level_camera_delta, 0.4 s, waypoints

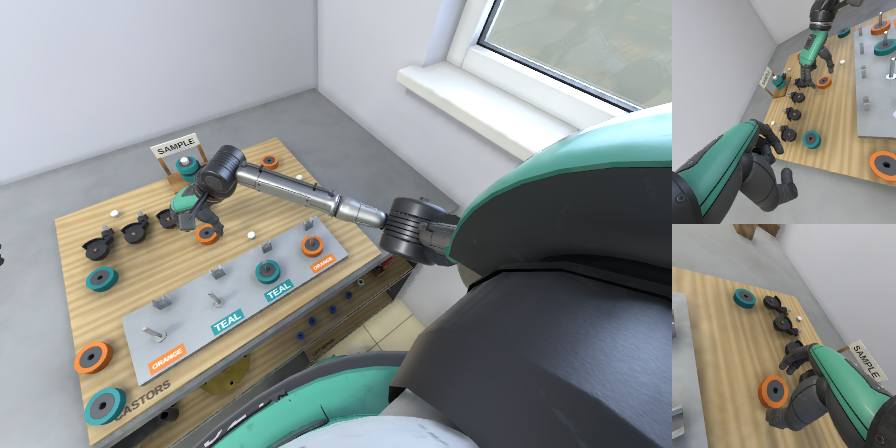R -279 507 341, -1 100 0, -97 -1 24, 60, tips 15 9 125, 24 84 126, 7 84 126, -10 40 66, -21 40 59. L -515 399 155, 1 100 -1, -26 0 -97, 12, tips 17 -28 107, 17 -66 108, 7 -44 74, -10 -40 66, -22 -39 59. Base. Camera 554, 4 81 58, 100 -5 0

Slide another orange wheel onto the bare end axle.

R502505500500500500495t500504500i499496500m500495500r500500500l500500500 L500500500500500500499t500501500i501500500m500500500r500500500l500500500 B500500500
